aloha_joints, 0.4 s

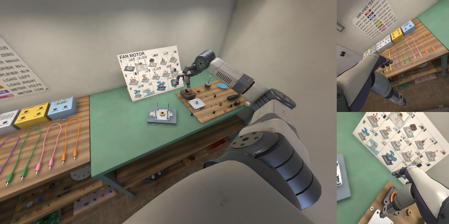R joints 28 73 -16 99 70 -69 12, 545 -473 122, 0 1 -100, 100 4 0, 96, tips 15 -12 123, 24 104 125, 6 106 125, -10 40 66, -21 39 60. L joints 89 97 -51 126 94 -89 31, 380 400 304, 0 0 -100, -100 0 0, 96, tips 15 12 123, 21 -106 124, 4 -106 125, -13 -107 122, -28 -104 102. Torso joints 618. Base. Camera 115 -47 530, 55 -40 -73, -59 -81 0
[1.559, 1.685, -0.887, 2.207, 1.645, -1.553, 0.548, 1.00, 0.015, 0.012, 0.123, 0.021, -0.106, 0.124, 0.004, -0.106, 0.125, -0.013, -0.107, 0.122, -0.028, -0.104, 0.102, 0.495, 1.275, -0.274, 1.732, 1.220, -1.211, 0.214, 1.00, 0.015, -0.012, 0.123, 0.024, 0.104, 0.125, 0.006, 0.106, 0.125, -0.010, 0.040, 0.066, -0.021, 0.039, 0.060, 0.618, 0.000, 0.000, 0.000]

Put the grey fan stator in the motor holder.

[1.559, 1.686, -0.887, 2.207, 1.645, -1.553, 0.547, 1.00, 0.015, 0.012, 0.123, 0.021, -0.106, 0.124, 0.004, -0.106, 0.125, -0.013, -0.107, 0.122, -0.028, -0.104, 0.102, 0.469, 1.257, -0.283, 1.567, 1.125, -1.147, 0.272, 1.00, 0.015, -0.011, 0.124, 0.024, 0.106, 0.125, 0.006, 0.106, 0.125, -0.010, 0.040, 0.066, -0.021, 0.039, 0.059, 0.618, 0.000, 0.000, 0.000]
